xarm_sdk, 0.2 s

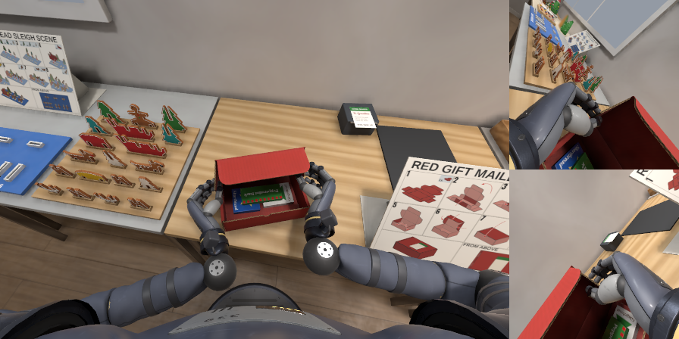R 448 -127 974, 86 50 -12, 51 -86 0, 13, tips 15 34 124, 21 64 126, 4 60 125, -12 61 121, -28 61 109. L 422 108 943, 94 -33 -8, -33 -94 0, 0, tips 15 -35 123, 21 -49 124, 4 -51 125, -12 -51 121, -28 -63 109. Base. Head 0 56. Camera 121 0 1450, 57 0 -82, 0 -100 0
right.set_servo_cartesian([448.1, -127.3, 974.1, 178.9, -83.0, 31.6])
right.set_gripper_position(117)
right.move_thumb(15.1, 33.6, 124.4)
right.move_index(21.3, 63.6, 125.7)
right.move_middle(4.2, 60.0, 125.5)
right.move_ring(-12.2, 60.6, 121.4)
right.move_little(-28.0, 60.6, 109.4)
left.set_servo_cartesian([422.5, 108.5, 943.1, -177.5, -85.4, -21.9])
left.set_gripper_position(2)
left.move_thumb(15.2, -34.9, 123.1)
left.move_index(20.8, -49.4, 123.7)
left.move_middle(3.6, -50.7, 125.4)
left.move_ring(-12.1, -50.7, 120.9)
left.move_little(-27.5, -63.5, 109.2)
base.move(0.0, 0.0, 0.0)
head.move(0.0, 55.5)

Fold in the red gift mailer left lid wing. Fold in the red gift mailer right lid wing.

right.set_servo_cartesian([452.0, -128.1, 973.9, 178.8, -83.0, 32.6])
right.set_gripper_position(94)
right.move_thumb(15.1, 37.6, 124.3)
right.move_index(21.1, 63.2, 125.2)
right.move_middle(4.2, 62.0, 125.5)
right.move_ring(-12.2, 56.6, 121.4)
right.move_little(-28.0, 54.6, 109.4)
left.set_servo_cartesian([421.8, 107.2, 938.5, -180.2, -85.0, -19.8])
left.set_gripper_position(0)
left.move_thumb(12.0, -49.5, 117.1)
left.move_index(20.4, -45.2, 121.8)
left.move_middle(5.2, -36.9, 117.4)
left.move_ring(-11.7, -49.7, 120.1)
left.move_little(-27.3, -63.7, 109.2)
base.move(0.2, 0.0, 0.0)
